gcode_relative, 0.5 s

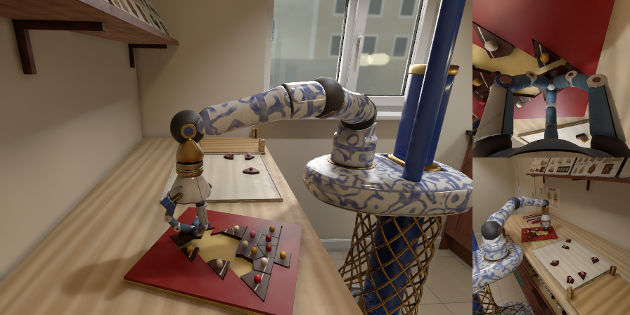R 588 324 52, -1 1 -100, 58 -81 -1, 10, tips 0 -13 132, 11 6 132, -11 6 132. Base. Camera 525 908 435, -6 -95 -32, -100 6 2

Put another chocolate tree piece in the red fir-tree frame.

G91 G1 X-1.9 Y-0.4 Z-22.0 A1.0 B0.5 C-1.5 S0.0
